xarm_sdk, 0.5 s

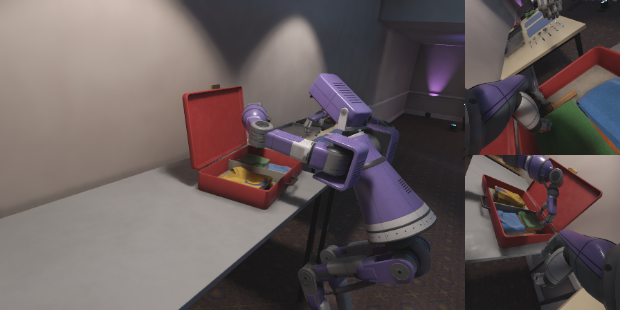R 471 -328 183, 5 7 -100, 57 81 8, 30, tips 15 24 124, 21 69 125, 4 69 125, -12 70 122. L 610 -30 118, -2 11 -99, -25 96 11, 35, tips 15 -22 124, 21 -71 125, 4 -72 125, -13 -72 122. Base. Camera -375 1321 604, 62 -72 -31, -74 -67 9
right.set_servo_cartesian([470.6, -328.1, 182.9, 175.2, 0.0, 144.8])
right.set_gripper_position(266)
right.move_thumb(14.7, 24.0, 124.3)
right.move_index(20.7, 69.0, 125.4)
right.move_middle(4.1, 69.2, 125.4)
right.move_ring(-12.5, 69.7, 121.8)
left.set_servo_cartesian([609.7, -30.2, 117.7, 173.5, 0.2, -165.7])
left.set_gripper_position(306)
left.move_thumb(15.1, -22.0, 124.2)
left.move_index(20.8, -71.5, 125.4)
left.move_middle(4.3, -71.7, 125.1)
left.move_ring(-12.6, -71.7, 121.6)
base.move(0.0, 0.0, 0.0)

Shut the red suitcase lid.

right.set_servo_cartesian([470.5, -327.9, 182.9, 175.2, 0.0, 144.8])
right.set_gripper_position(268)
right.move_thumb(14.9, 24.4, 125.0)
right.move_index(20.6, 68.9, 125.9)
right.move_middle(4.2, 69.0, 125.3)
left.set_servo_cartesian([597.0, -17.5, 146.1, 176.6, 0.0, -166.1])
left.set_gripper_position(304)
left.move_thumb(15.0, -22.1, 124.2)
left.move_index(20.7, -71.4, 125.4)
left.move_middle(4.1, -72.3, 125.0)
base.move(0.1, 0.1, 0.0)
